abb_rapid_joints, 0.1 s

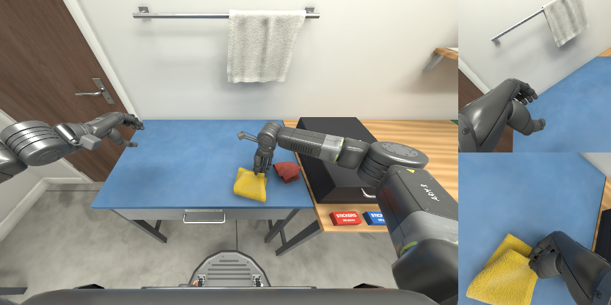R joints 74 32 -91 87 71 -78 72, 461 -121 198, -51 14 -85, 82 -21 -53, 0, tips 15 42 122, 22 55 126, 4 54 124, -12 49 122, -28 51 109. L joints 76 89 -77 125 56 -31 47, 459 312 423, 38 -24 -89, -89 15 -42, 46, tips 15 -16 125, 21 -77 126, 4 -78 126, -12 -78 122, -28 -80 110. Torso joints 341. Base. Head 0 48. Camera 76 2 773, 66 0 -75, 0 -100 0
T_ROB_R: MoveAbsJ [73.6,31.8,-90.8,86.9,71.0,-77.5,72.3], vmax, fine, tool0;
T_ROB_R: g_MoveTo 0.0;
T_ROB_R: Set_thumb [15.2,42.5,122.4];
T_ROB_R: Set_index [21.5,55.4,125.8];
T_ROB_R: Set_middle [3.9,53.9,124.0];
T_ROB_R: Set_ring [-12.3,49.5,121.6];
T_ROB_R: Set_little [-27.5,51.2,108.8];
T_ROB_L: MoveAbsJ [75.5,89.1,-77.1,125.4,56.3,-30.7,47.1], vmax, fine, tool0;
T_ROB_L: g_MoveTo 46.2;
T_ROB_L: Set_thumb [15.0,-16.4,124.6];
T_ROB_L: Set_index [20.8,-77.4,125.6];
T_ROB_L: Set_middle [3.7,-77.7,125.7];
T_ROB_L: Set_ring [-12.4,-78.0,121.9];
T_ROB_L: Set_little [-27.6,-80.3,109.6];
Set_torso [341.2];
Set_base [0.0,0.0,0.0];
Set_head [-0.1,48.0];

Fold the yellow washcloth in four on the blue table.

T_ROB_R: MoveAbsJ [73.6,35.6,-88.6,93.0,70.2,-75.8,77.2], vmax, fine, tool0;
T_ROB_R: Set_thumb [16.3,53.8,117.8];
T_ROB_R: Set_index [20.4,44.9,121.7];
T_ROB_R: Set_middle [4.2,52.3,122.9];
T_ROB_R: Set_little [-27.6,51.1,108.8];
T_ROB_L: MoveAbsJ [75.5,89.1,-77.1,125.5,56.2,-30.8,47.2], vmax, fine, tool0;
T_ROB_L: g_MoveTo 46.3;
T_ROB_L: Set_thumb [15.1,-16.1,124.6];
T_ROB_L: Set_index [20.8,-77.5,125.6];
T_ROB_L: Set_ring [-12.3,-78.2,121.9];
T_ROB_L: Set_little [-27.7,-80.4,109.5];
Set_base [0.0,-0.1,0.0];
